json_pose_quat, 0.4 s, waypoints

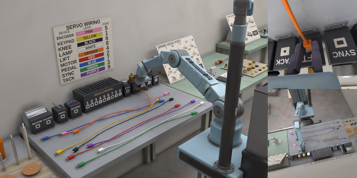R 816 -83 853, 42 0 -91, 0 100 0, 21. Base. Camera -616 1146 1705, 70 -59 -41, -66 -75 -3
{"arm": {"position": [0.816, -0.083, 0.853], "rotation": [0.218, 0.000, 0.976, 0.000], "gripper": 0.021}, "base": [0.000, 0.000, 0.000]}

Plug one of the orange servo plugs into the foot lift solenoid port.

{"arm": {"position": [0.797, -0.088, 0.877], "rotation": [0.217, 0.037, 0.975, -0.008], "gripper": 0.025}, "base": [0.000, 0.000, -0.001]}
